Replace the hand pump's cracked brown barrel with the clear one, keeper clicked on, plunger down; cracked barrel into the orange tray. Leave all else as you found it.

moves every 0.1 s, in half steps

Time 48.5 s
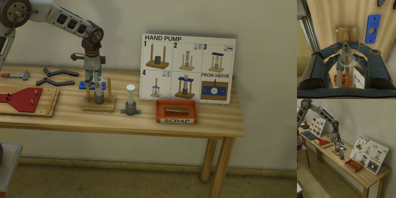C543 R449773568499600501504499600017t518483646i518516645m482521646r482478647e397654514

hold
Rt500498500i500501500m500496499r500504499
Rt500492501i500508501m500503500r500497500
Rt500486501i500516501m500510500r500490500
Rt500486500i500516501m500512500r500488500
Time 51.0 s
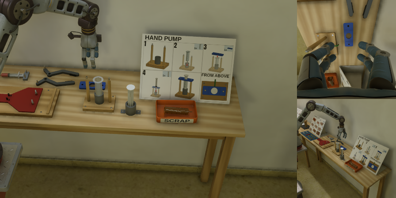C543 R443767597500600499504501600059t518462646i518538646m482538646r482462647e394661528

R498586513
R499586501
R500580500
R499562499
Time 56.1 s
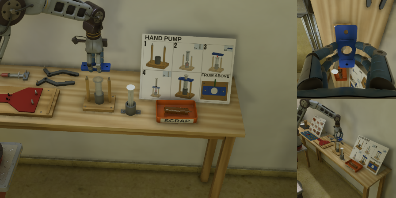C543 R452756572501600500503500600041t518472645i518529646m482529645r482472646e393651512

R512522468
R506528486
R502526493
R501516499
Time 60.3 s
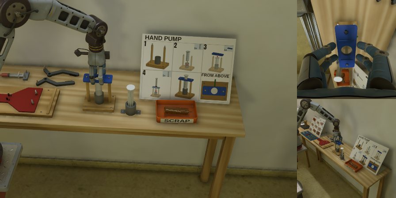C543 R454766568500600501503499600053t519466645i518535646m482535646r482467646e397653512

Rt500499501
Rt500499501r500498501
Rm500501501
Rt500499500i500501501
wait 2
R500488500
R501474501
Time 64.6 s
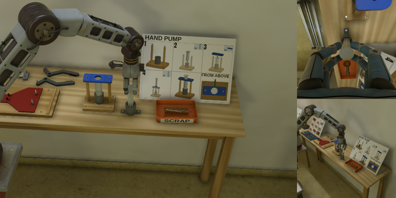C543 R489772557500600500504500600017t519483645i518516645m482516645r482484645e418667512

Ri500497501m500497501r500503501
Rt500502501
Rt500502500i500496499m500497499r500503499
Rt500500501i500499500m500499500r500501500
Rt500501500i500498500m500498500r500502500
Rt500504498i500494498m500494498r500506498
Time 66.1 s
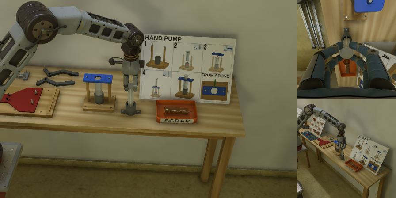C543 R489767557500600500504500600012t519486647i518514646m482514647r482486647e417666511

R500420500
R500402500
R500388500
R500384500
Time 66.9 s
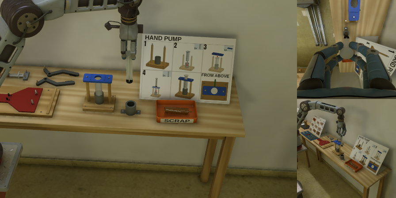C543 R485726559500600500503500600012t519486647i518514646m482514647r482486647e408657507

R416470532
R407492535
R410502532
R421504528
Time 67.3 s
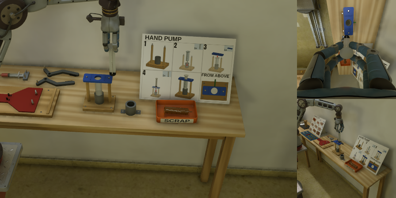C543 R468724565500600500504500600012t519486647i518514646m482514647r482486647e397650506

R438506521
R454508514
R464510508
R464512505
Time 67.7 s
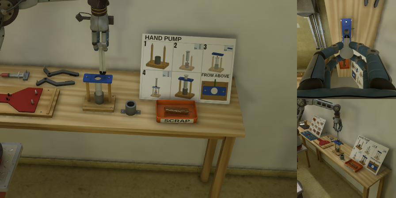C543 R458725568500600500504500600012t519486647i518514646m482514647r482486647e390647505

R469512501
R474512501
hold
R496502501
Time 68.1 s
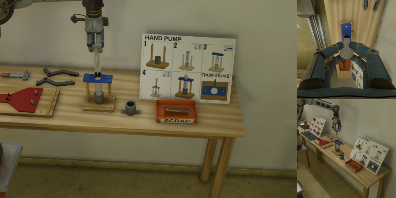C543 R454727568500600500504500600012t519486647i518514646m482514647r482486647e388646504

R499500499
hold
hold
hold
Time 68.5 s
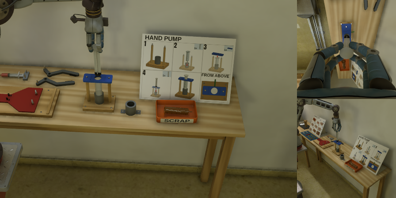C543 R454727568500600500504500600012t519486647i518514646m482514647r482486647e387645504

R500506500
R497512500
R496518498
R496518498
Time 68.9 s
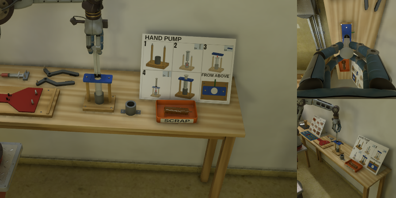C543 R453730568500600500504500600012t519486647i518514646m482514647r482486647e387646504

R497518500
R499518501
R500518500
R500520500
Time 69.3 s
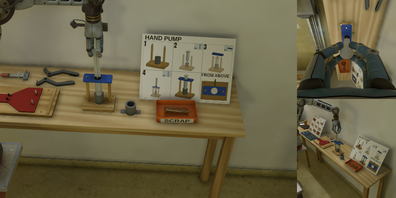C543 R453734568500600500504500600012t519486647i518514646m482514647r482486647e388646504

R501528499
R503538500
R504548502
R501554501
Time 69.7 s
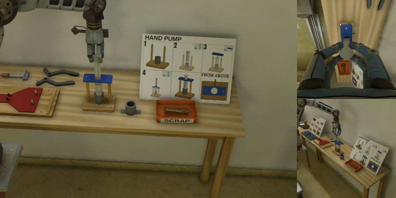C543 R453742568500600500504500600012t519486647i518514646m482514647r482486647e390647506

R503560500
R503560500
R503562500
R500560500
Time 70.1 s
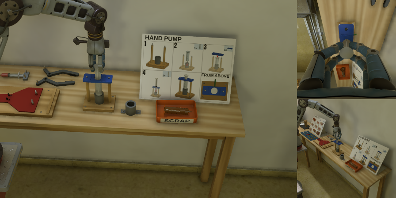C543 R454754568500600499504501600012t519486647i518514646m482514647r482486647e393649509

R500550500
R500536500
R500520500
hold
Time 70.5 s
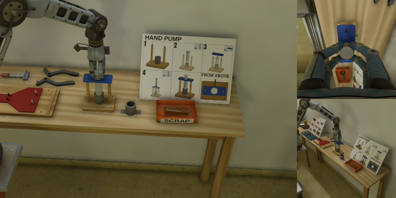C543 R454761568500600500504500600012t519486647i518514646m482514647r482486647e395651511

hold
hold
Rt500497500i500504500m500504500r500497500
Rt500493500i500507500m500507500r500493500
Rt500490500i500510500m500510500r500490500
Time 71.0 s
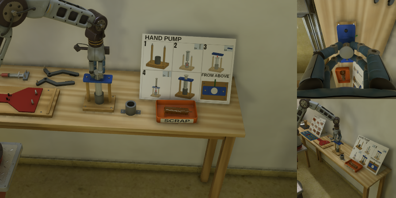C543 R454761568500600500504500600019t519482647i518517646m482517647r482483647e395651511

Rt500489500i500511500m500511500r500489500
Rt500490500i500511500m500511500r500489500
hold
hold
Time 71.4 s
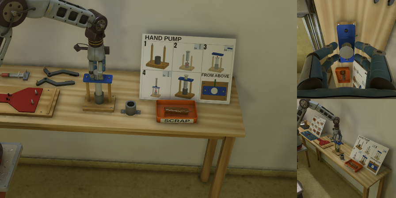C543 R454760568500600500504500600044t519470647i518529646m482530647r482470647e395651511

hold
hold
hold
R500488500
R500474500
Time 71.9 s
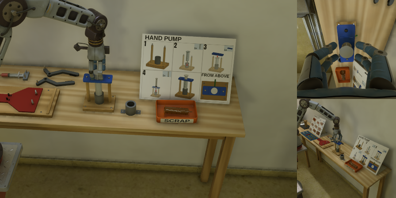C543 R454759568500600500504500600046t519469647i518531646m482531647r482469647e395651511

R500452500
R499440496t500498500i500502500m500501500r500499500
R499434484t500495500i500505500m500505500r500495500
R499436469t500493500i500507500m500507500r500493500
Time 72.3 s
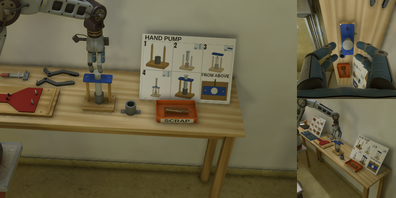C543 R454747566500600500504500600052t519466647i518534646m482534647r482466647e391648507

R498442440t500495500
R496446418m500503500
R496450409
R496458418
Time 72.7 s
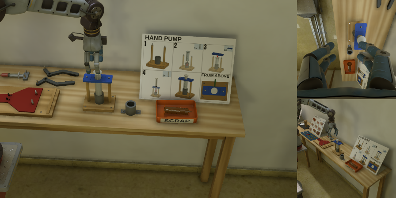C543 R453737550500600500504500600060t519462647i518538646m482538647r482462647e385642496

R498470438
R499480460
R500490482
hold
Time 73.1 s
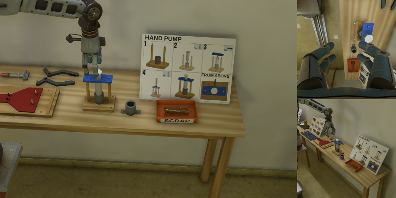C543 R453733543500600500504500600060t519462647i518538646m482538647r482462647e381640491

hold
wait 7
R499500499
hold
hold
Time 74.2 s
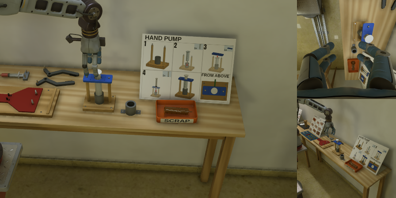C543 R453733543500600500504500600060t519462647i518538646m482538647r482462647e381640491

hold
hold
hold
hold
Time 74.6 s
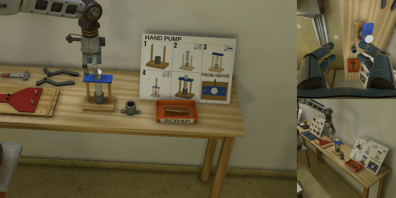C543 R453733543500600500504500600060t519462647i518538646m482538647r482462647e381640490

done
